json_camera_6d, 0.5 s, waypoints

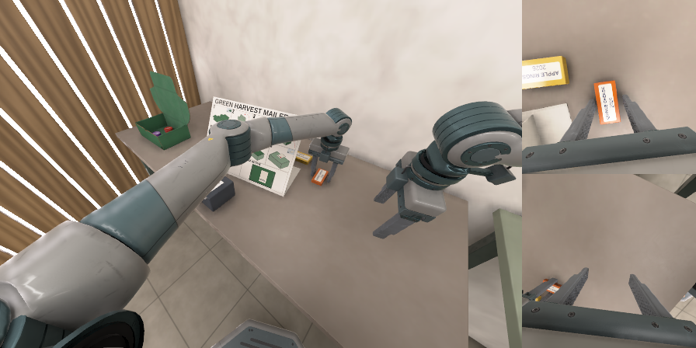R 304 105 446, 4 61 79, -38 74 -55, 90. L 256 7 747, 7 65 75, 84 37 -41, 61. Base. Head 13 42. Camera 525, 0 -74 -67
{"right": {"position": [0.304, 0.105, 0.446], "rotation": [0.923, 0.278, -0.267, -0.383, 0.740, -0.552], "gripper": 0.090}, "left": {"position": [0.256, 0.007, 0.747], "rotation": [0.545, -0.658, 0.519, 0.835, 0.371, -0.405], "gripper": 0.061}, "base": [0.000, 0.000, 0.000], "head": [0.228, 0.734]}

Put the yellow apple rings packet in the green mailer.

{"right": {"position": [0.305, 0.105, 0.446], "rotation": [0.923, 0.278, -0.267, -0.383, 0.740, -0.552], "gripper": 0.090}, "left": {"position": [0.255, 0.007, 0.746], "rotation": [0.545, -0.656, 0.522, 0.836, 0.371, -0.405], "gripper": 0.053}, "base": [0.000, 0.000, 0.000], "head": [0.229, 0.733]}
